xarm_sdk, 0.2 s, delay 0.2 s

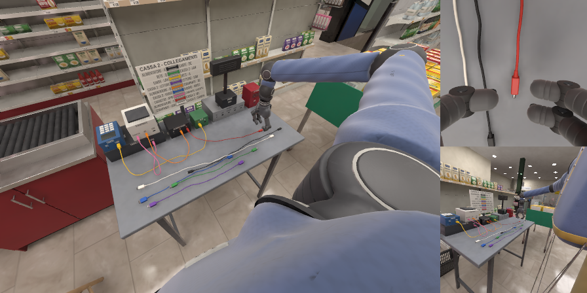R 596 -730 58, -1 -9 -100, 98 -22 1, 32, tips 0 -28 159, 15 27 160, -15 27 160. Base. Head -36 50. Camera 117 -57 785, 52 -38 -77, -59 -81 0
arm.set_servo_cartesian([595.7, -730.2, 58.4, 179.7, 5.1, 77.5])
arm.set_gripper_position(180)
arm.move_thumb(0.0, -28.1, 158.9)
arm.move_index(15.2, 26.8, 160.0)
arm.move_middle(-15.2, 26.5, 160.0)
base.move(0.0, 0.0, 0.0)
head.move(-36.1, 49.7)

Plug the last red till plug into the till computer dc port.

arm.set_servo_cartesian([594.4, -733.3, 48.3, 179.7, 5.6, 76.8])
arm.move_thumb(0.0, -28.9, 159.0)
arm.move_index(15.2, 27.8, 160.0)
arm.move_middle(-15.2, 27.1, 160.1)
